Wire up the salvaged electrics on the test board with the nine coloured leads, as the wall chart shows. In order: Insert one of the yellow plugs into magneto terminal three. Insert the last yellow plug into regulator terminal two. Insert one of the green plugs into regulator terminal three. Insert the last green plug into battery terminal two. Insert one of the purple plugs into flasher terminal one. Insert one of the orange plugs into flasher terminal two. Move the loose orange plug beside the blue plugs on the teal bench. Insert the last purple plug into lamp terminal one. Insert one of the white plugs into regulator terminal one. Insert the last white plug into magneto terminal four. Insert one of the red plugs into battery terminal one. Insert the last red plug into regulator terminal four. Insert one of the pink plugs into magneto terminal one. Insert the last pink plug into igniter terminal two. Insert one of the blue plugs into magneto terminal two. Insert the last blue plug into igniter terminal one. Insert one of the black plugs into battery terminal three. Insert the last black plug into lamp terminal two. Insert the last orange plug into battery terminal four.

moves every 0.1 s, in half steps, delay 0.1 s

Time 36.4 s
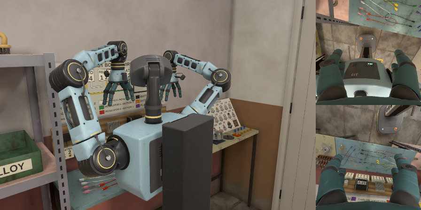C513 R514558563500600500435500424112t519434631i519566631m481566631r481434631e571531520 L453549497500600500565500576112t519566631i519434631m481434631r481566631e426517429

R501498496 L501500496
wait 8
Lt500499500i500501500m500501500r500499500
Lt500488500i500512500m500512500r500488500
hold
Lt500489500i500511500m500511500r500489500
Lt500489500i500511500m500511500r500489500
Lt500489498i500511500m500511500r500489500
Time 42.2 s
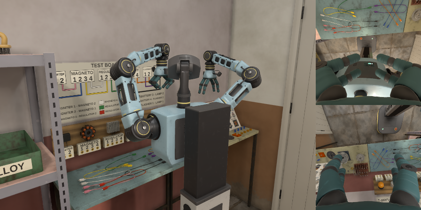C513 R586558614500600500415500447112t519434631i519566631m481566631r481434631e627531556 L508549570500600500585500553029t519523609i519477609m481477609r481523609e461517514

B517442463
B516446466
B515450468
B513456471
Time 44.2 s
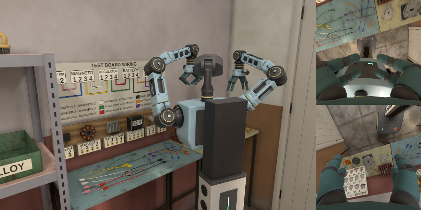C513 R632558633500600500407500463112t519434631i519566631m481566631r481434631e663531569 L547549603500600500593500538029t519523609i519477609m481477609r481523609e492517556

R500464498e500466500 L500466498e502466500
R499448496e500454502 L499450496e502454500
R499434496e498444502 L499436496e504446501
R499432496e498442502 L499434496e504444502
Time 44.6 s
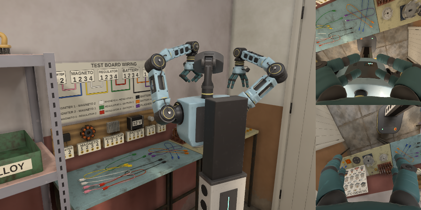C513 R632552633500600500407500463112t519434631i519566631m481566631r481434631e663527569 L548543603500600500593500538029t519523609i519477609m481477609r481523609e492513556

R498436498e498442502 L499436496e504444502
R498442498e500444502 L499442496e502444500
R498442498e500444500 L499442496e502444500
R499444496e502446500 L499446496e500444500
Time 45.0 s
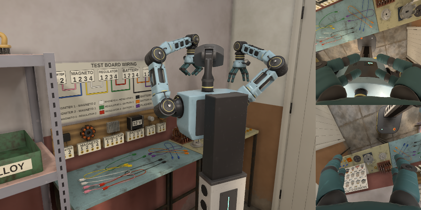C513 R632541633500600500407500463112t519434631i519566631m481566631r481434631e662515570 L548532603500600500593500538029t519523609i519477609m481477609r481523609e493502556

R499444496e502444500 L499444496e500444500
R499444496e502444500 L499444496e500444500
R499444496e500444500 L498444498e502444502
R499442496e500444500 L498442498e502444502
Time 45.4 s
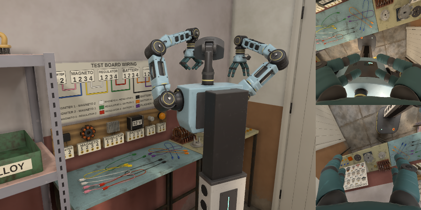C513 R632532633500600500407500463112t519434631i519566631m481566631r481434631e662507570 L548523603500600500593500538029t519523609i519477609m481477609r481523609e493493556

R499442496e500444500 L498442498e502444502
R498442498e500444500 L499444496e500444500
R498444498e500444500 L499444496e500444500
R499446496e502446500 L499448496e500444500
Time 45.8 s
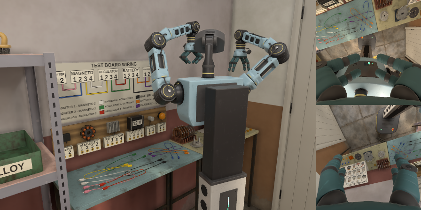C513 R632523633500600500407500463112t519434631i519566631m481566631r481434631e662498569 L548514603500600500593500538029t519523609i519477609m481477609r481523609e493484556

R499454496e504448499 L499454496e498444500
R499466496e504458499 L499466496e496454499
hold
hold
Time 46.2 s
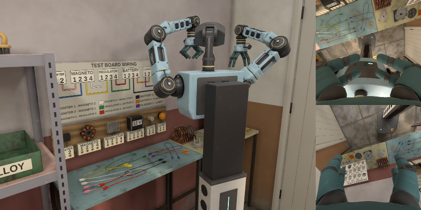C513 R632517633500600500407500463112t519434631i519566631m481566631r481434631e663490569 L548508603500600500593500538029t519523609i519477609m481477609r481523609e492476556

hold
hold
hold
R499496496 L502504498499504496500
L514514502496508487500
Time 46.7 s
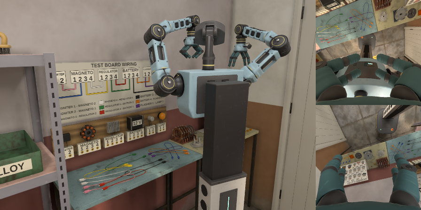C513 R632517633500600500407500463112t519434631i519566631m481566631r481434631e663490569 L548508603500600500593500537029t519523609i519477609m481477609r481523609e492476556

L528528506491516475500
L545542510487524458500e469526536
L563552512483532441500e458538547
L579556510482534423500e446552558
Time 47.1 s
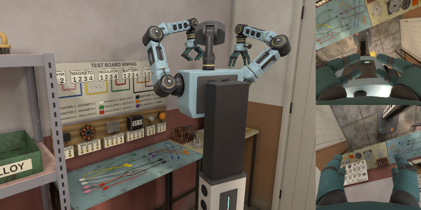C513 R632517633500600500407500463112t519434631i519566631m481566631r481434631e663490569 L554514605518598492595485527029t519523609i519477609m481477609r481523609e488480561

L594552508480534407500e435570566
L602540509480526391500e426590573
L603522515481514379500e420608572
L593506528480496372500e416630570
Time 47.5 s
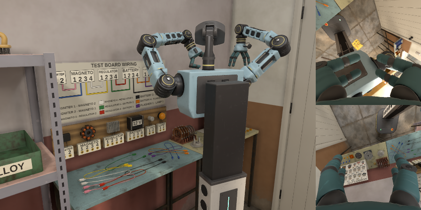C513 R632517633500600500407500463112t519434631i519566631m481566631r481434631e663490569 L571521607563574476578440516029t519523609i519477609m481477609r481523609e478492572

L575496548480474370500e416648560
L547498573478452376500e416668546
L513514601472428392500e420684528
L478548624465408413500e428694509
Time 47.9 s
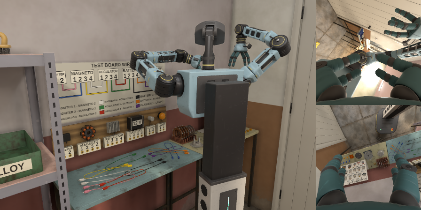C513 R632517633500600500407500463112t519434631i519566631m481566631r481434631e663490569 L582520617598515486519408534029t519523609i519477609m481477609r481523609e466516581

L442596642455394440500e439698486
L411658646448386469500e448690465
L383720630436386500500e459684444
L365776594425394531500e469672427
